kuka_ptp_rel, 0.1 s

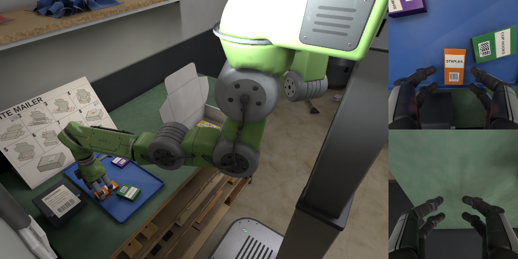R joints 40 -10 62 59 53 -113 -91, 511 -468 125, 41 1 -91, -1 100 0, 35, tips 18 -26 147, 18 25 146, -18 25 146, -18 -25 146. L joints 21 2 65 23 36 -111 11, 532 368 34, 0 0 -100, -100 8 0, 64, tips 18 40 147, 18 -41 147, -18 -40 147, -18 41 147. Torso joints 752. Base. Camera -83 571 727, 49 -61 -62, -79 -61 -4

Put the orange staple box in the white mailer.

L: PTP_REL {A1 -0.02, A2 0.47, A3 -0.68, A4 -0.16, A5 -0.25, A6 0.50, A7 -0.23}
L: GRIP(53.5)
L: SET_thumb({thumb_x 0.0, thumb_y -1.0, thumb_z 0.0})
L: SET_index({index_x 0.0, index_y -3.5, index_z 0.0})
L: SET_middle({middle_x 0.0, middle_y 1.2, middle_z 0.0})
L: SET_ring({ring_x 0.0, ring_y 3.3, ring_z 0.0})
